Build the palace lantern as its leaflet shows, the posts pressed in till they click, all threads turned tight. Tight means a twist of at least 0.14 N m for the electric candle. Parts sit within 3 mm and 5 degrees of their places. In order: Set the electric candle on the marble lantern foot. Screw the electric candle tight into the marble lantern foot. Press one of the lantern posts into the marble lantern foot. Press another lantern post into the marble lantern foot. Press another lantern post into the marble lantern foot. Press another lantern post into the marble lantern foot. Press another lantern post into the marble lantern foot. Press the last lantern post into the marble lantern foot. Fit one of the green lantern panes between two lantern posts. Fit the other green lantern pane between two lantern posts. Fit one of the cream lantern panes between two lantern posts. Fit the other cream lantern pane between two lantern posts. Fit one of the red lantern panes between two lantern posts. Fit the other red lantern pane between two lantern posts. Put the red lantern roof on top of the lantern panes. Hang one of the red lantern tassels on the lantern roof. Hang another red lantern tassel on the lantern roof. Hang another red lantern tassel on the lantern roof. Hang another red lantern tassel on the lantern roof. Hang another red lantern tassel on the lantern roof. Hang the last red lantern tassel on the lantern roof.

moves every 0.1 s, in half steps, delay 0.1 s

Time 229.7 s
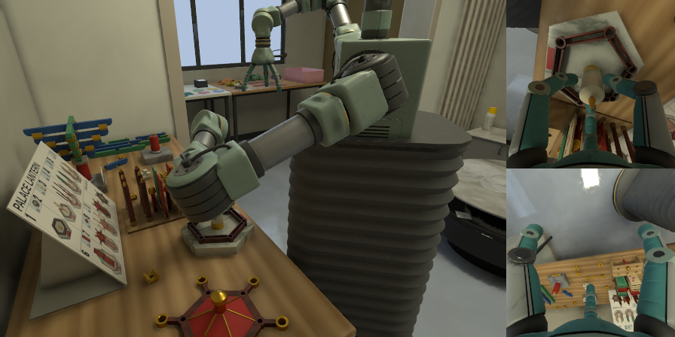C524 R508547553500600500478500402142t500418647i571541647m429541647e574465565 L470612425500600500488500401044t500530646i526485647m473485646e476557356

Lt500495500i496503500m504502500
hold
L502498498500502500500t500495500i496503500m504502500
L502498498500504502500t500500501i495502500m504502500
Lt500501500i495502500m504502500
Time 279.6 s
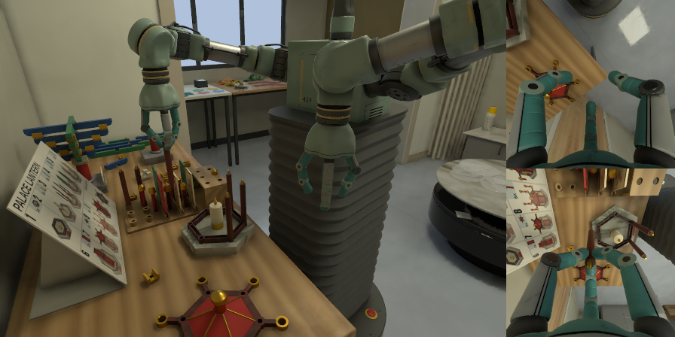C524 R444562423499600500600501496009t500488645i510506645m488508646e439504495 L533574378500600500596500527062t500539647i533480647m466481647e593490350

R604562449499502499500
R586586459
R565602469
R542604483
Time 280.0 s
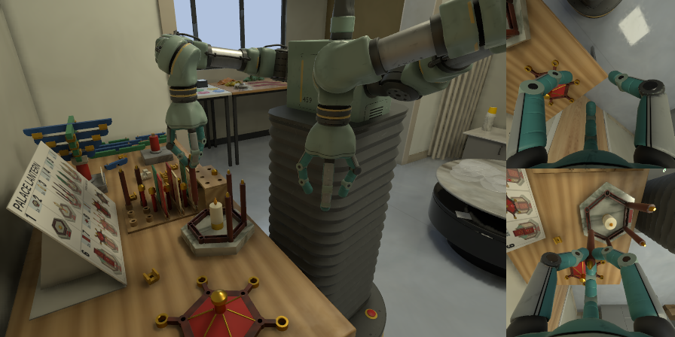C524 R460572415499600500600501495009t500488645i510506645m488508646e441509484 L533574378500600500596500527062t500539647i533480647m466481647e593490350

R524594493
R510562499t500527482i467482470m533479470
R504534501
hold
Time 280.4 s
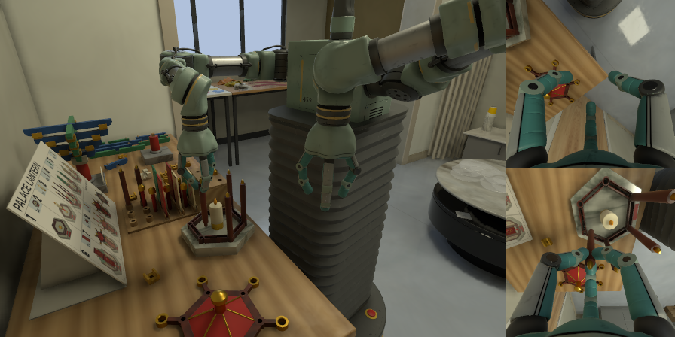C524 R464586413500600500600500495009t500488645i510506645m488508646e442520480 L533574378500600500596500527062t500539647i533480647m466481647e593490350

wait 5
R499496504
hold
hold
R492500497497500500500
